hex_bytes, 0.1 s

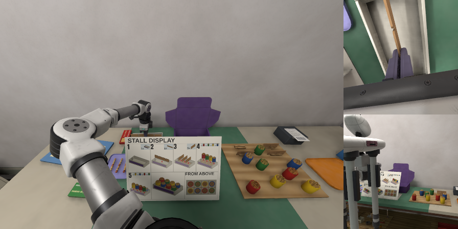R -173 560 540, -8 100 -1, -4 1 100, 2. Base. Camera 1483, 0 58 81, 100 0 0

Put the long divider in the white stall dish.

7F17FF811800800800FFF800800800
